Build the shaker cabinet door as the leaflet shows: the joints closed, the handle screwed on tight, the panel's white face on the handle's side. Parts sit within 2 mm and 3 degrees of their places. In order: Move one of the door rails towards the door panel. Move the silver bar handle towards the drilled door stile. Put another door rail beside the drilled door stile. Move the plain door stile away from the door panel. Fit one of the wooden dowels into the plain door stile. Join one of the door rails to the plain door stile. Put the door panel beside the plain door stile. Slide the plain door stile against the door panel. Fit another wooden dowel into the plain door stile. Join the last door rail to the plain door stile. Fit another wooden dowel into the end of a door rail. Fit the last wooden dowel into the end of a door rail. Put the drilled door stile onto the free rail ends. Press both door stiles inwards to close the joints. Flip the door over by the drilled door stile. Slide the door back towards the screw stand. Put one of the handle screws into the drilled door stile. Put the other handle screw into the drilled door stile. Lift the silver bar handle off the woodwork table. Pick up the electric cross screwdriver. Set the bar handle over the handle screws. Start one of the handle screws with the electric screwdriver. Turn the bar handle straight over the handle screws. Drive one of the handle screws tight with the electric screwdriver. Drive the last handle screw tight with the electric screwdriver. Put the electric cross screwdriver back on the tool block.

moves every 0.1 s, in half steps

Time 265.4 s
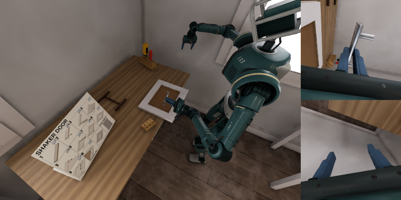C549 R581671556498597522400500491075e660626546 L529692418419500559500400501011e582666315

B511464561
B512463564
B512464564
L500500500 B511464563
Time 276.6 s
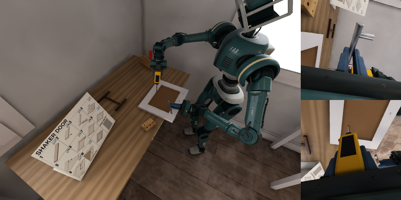C549 R514672451498597478600500492042e554635525 L534692404402500519500400501011e627666335

hold
hold
R498498499
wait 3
B499501499
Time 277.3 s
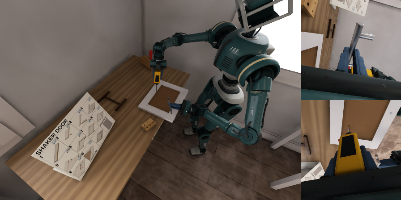C549 R514672451498597478600500492042e554635525 L534692404402500519500400501011e627666335

B495504493
B487510483
R502496501 B477517470
R504494500500500500500 B468524459
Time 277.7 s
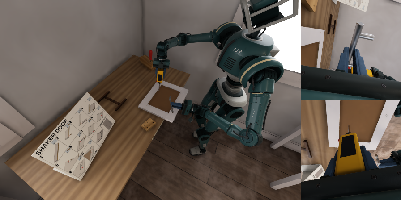C549 R521672455497597478599500486042e563635526 L538692407403500525500400501011e627666333

B462530450
B458534444
B454537439
B454538438
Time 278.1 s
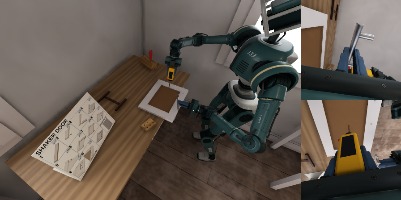C549 R543672462494597478595500470042e594635525 L551692412409500541500400501011e627666324

B456536441
B459533444
B464528452
B471523462
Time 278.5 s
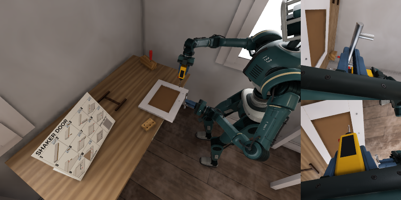C549 R563672465490597480589500455042e625635520 L564692414416500555500400501011e625666316

B479516472
B489508485
hold
hold
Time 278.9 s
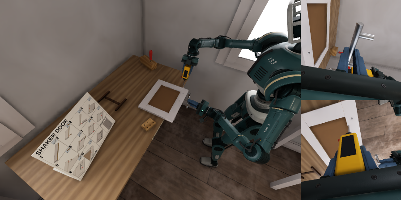C549 R568672466489597480588500452042e635635516 L567692415419500558500400501011e624666313

hold
hold
hold
hold
hold
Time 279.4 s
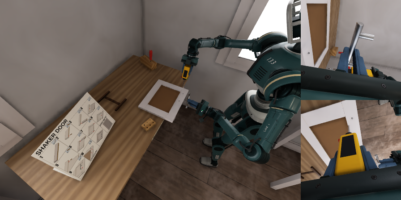C549 R568672466490597480588500452042e635635517 L567692415419500558500400501011e624666313

L515532527500504500500
L529566554500508500500
L537582567500510500500
L535578566500512500500
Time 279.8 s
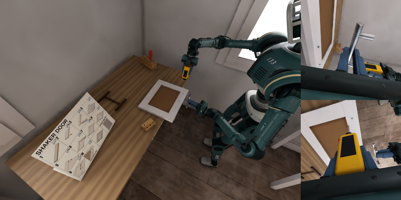C549 R568672465490597480588500452042e635635517 L572703424421500562501400500011e625673321

L536578565500512500500
L535580566500510500500
L535580566500510500500
L535580566501510498500
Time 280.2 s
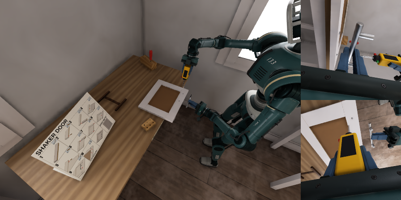C549 R568672465490597480588500452042e635635517 L579720438426499568501400500011e627682336

L522578555499508497500
L503574544498506499500
L486568533
L476562525500502500500
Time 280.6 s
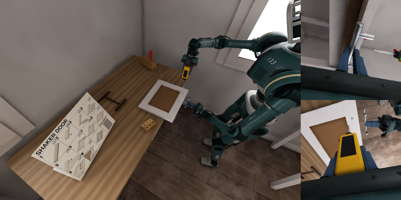C549 R568672465490597480588500452042e635635517 L581735448430499571501400500011e628686353

L475546514
L483530506
L492514504
L497504501
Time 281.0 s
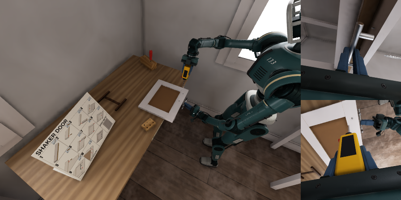C549 R568672465490597480588500452042e635635517 L577742450430499571501400500011e627686362

hold
hold
L485500507
L471500515
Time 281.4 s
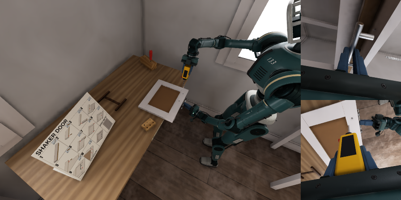C549 R568672465490597480588500452042e635635517 L575743451430499571501400500011e627686363

L463498520501500503500
L467500520
L473498515
L484498509
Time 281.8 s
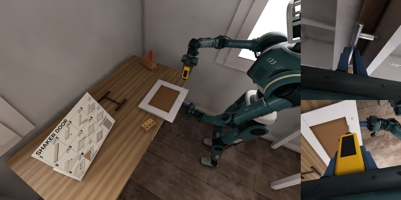C549 R568672466490597480588500452042e635635517 L568742455430499571502400499011e625685371

L490498503
L497500501
hold
hold
hold
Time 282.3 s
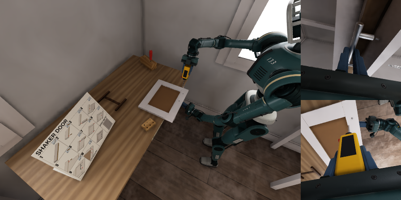C549 R568672465490597480588500452042e635635517 L568742455430499571501400500011e624684372

L500498500501500503500
L502496501
L501494503
hold
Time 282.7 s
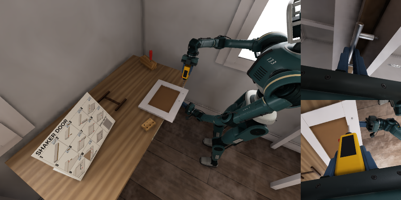C549 R568672465490597480588500452042e635635517 L568742455430498571502400499011e624684373

hold
L500498500
L500496500
L500494500
L500492500
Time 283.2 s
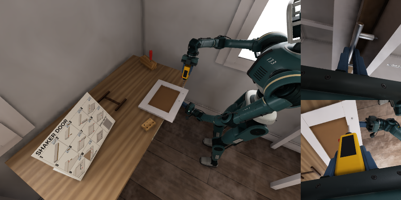C549 R568672465490597480588500452042e635635517 L568741455430498571502400499011e624684372

L500492500
L500492500
L500494500
L500494500
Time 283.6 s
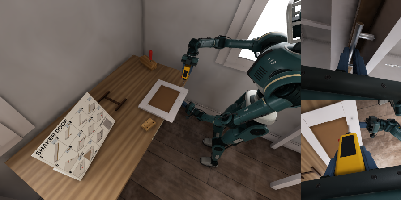C549 R568672465490597480588500452042e635635517 L568740455430498571502400499011e623684370

hold
hold
hold
R510520491
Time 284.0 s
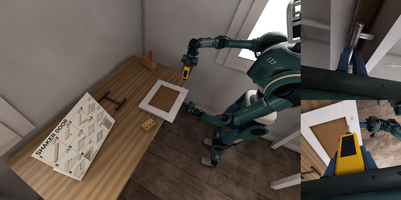C549 R568672465490597480588500452042e635635517 L568739455430498571502400499011e623684369

R520542482
R522548482
R515536489500502500500
R507524492
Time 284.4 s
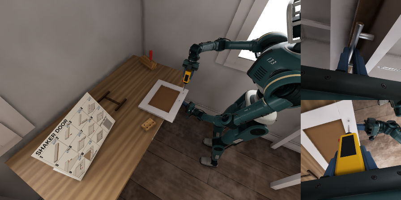C549 R572681462489597480587500451042e637640517 L568739455430498571502400499011e623684369

R503512497
R500502500
hold
hold
hold
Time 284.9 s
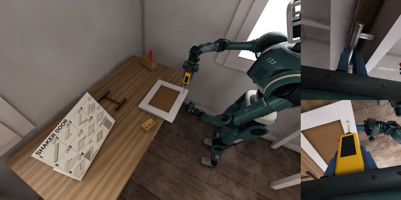C549 R572683462489597480587500451042e638641517 L568739455430498571502400499011e623684369

L503500499
hold
L501500498
hold
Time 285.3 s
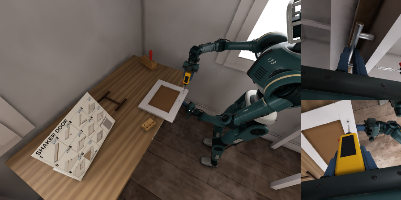C549 R572682462489597480587500451042e638641517 L568740455430498571502400499011e623684369

hold
hold
hold
hold
